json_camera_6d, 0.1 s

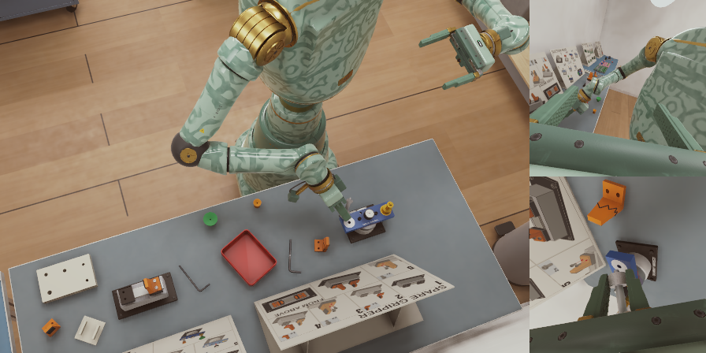R 214 99 1393, 52 64 56, -27 -50 82, 23. L 406 -267 1217, -93 36 -13, -38 -89 26, 110. Base. Camera 2288, 5 -39 -92
{"right": {"position": [0.214, 0.099, 1.393], "rotation": [-0.808, 0.584, 0.082, -0.275, -0.496, 0.824], "gripper": 0.023}, "left": {"position": [0.406, -0.267, 1.217], "rotation": [0.024, -0.293, -0.956, -0.379, -0.888, 0.263], "gripper": 0.110}, "base": [0.000, 0.000, 0.000]}

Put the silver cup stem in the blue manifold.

{"right": {"position": [0.222, 0.103, 1.388], "rotation": [-0.807, 0.466, 0.362, -0.073, -0.688, 0.722], "gripper": 0.000}, "left": {"position": [0.406, -0.267, 1.217], "rotation": [0.023, -0.293, -0.956, -0.378, -0.887, 0.263], "gripper": 0.110}, "base": [0.000, 0.000, 0.000]}
